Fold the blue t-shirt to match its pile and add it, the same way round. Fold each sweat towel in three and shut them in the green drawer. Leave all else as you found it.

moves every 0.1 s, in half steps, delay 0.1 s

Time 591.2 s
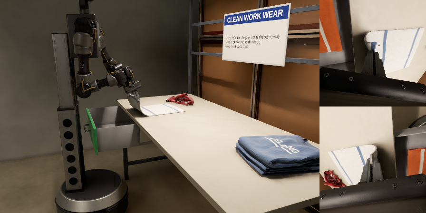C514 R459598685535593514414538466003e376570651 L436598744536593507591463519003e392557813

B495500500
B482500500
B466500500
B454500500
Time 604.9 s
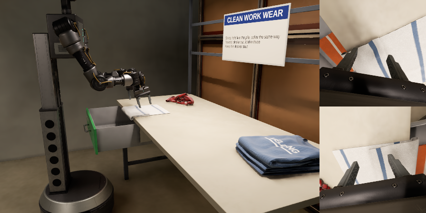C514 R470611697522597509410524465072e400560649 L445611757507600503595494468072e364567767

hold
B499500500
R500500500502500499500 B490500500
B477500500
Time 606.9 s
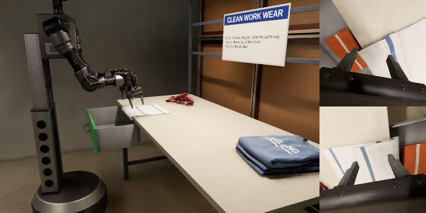C514 R457610695524597510410525465072e386561646 L431611755508600504593494465072e351567766

R491502492502500490500 L494498492514532491500
R491502492504500492500 L495500494512532490500
R488502492505500491500 L492500494512534490500
R488500495505500491500 L491498492514534491500
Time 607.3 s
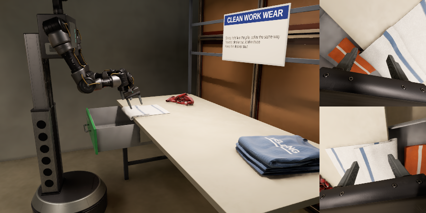C514 R454611693530595512412532465072e383563639 L430611753517598511582492443072e347567772

R488500492502500490500 L491498492514532491500
R489500493502500490500 L494498492512532490500
R489500493504500492500 L494498492511534491500
R489500493505500491500 L492498491512534493500
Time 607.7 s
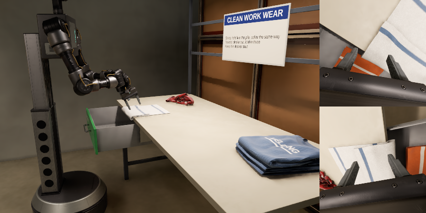C514 R452611692537592514414539466072e381564631 L428611752527595515565494424072e345567780

R488500492505500491500 L492498491514534491500
R488500492505498491500 L492498491512534490500
R489500493502500490500 L492500491512532490500
R489502496504500489500 L491502492518530493500
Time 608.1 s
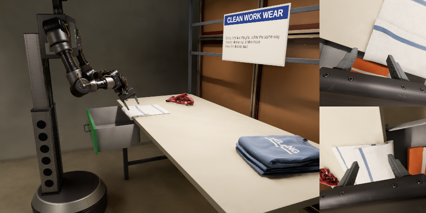C514 R450611690543589517417546468072e380563622 L426610750537591516544498410072e346564790

R489504496505500488500 L489504496522528495500
R488504495505500488500 L489506496525528495500
R488504495505500488500 L487506497525526495500
R486504496505498488500 L487506497525526495500
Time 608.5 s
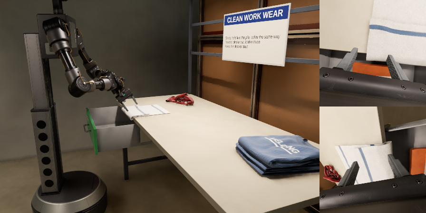C514 R448611690549585519421553469072e382560612 L424611749545587520527508404072e355557801

R486504496505498488500 L486506496523528496500
R487504497504500486500 L488506495526528497500
R486506496504500486500 L488506495526526497500
R486506496505500488500 L488504495525526495500
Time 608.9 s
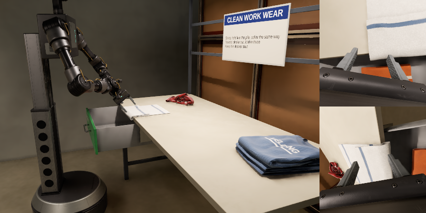C514 R445612689557579522427562471072e384556605 L421612748553580526506528404072e368549805

R489504493507500486500e507490486 L486504493525526495500
R486504496507500486500e505494493 L488504495525526495500
R488504495504500486500 L488506495526526497500
R486504496504500486500 L488506495526526497500
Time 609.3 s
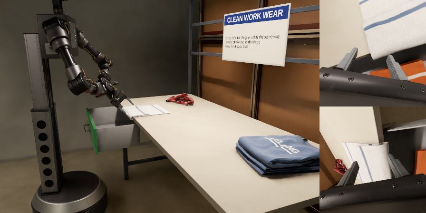C514 R442613688564573525432569473072e385555602 L419613747561574529492543410072e380542801

R486504496505500488500 L486504493525526495500
R486504496505500488500 L486504493525528495500
R488504495504502486500 L489504493526526497500
R489512496504502486500 L491510495527522498500
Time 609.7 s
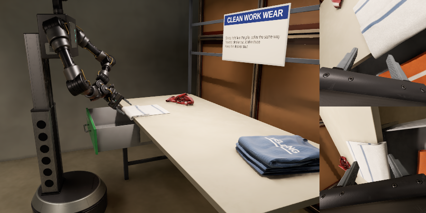C514 R439614687571565528440576476072e383556602 L416614745570565529475561425072e388538794

R492518496504500489500 L490518498527518498500
R492522496504500489500 L490522498527516498500
R493520498505500488500 L493522498530516499500
R492520499505500488500 L492522496530516499500
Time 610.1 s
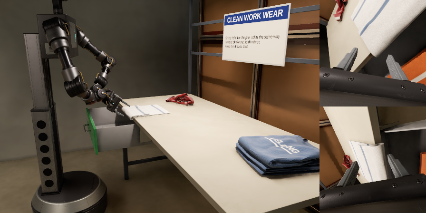C514 R437617686575559530445581478072e379558604 L415617745575559530467573440072e389539787

R492522496504500489500 L492520496530516499500
R492522496504500489500e489510515 L492520496528516500500
R490522498504500489500 L492522496528516500500
R492520496504500489500 L493522498528516500500
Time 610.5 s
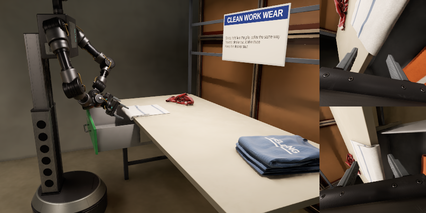C514 R436622685581550532453587482072e375561606 L413622744580550533461585464072e388543780

R492520496504500489500 L492520496527516498500
R494512499 L495512497517510499500
R497504500
hold
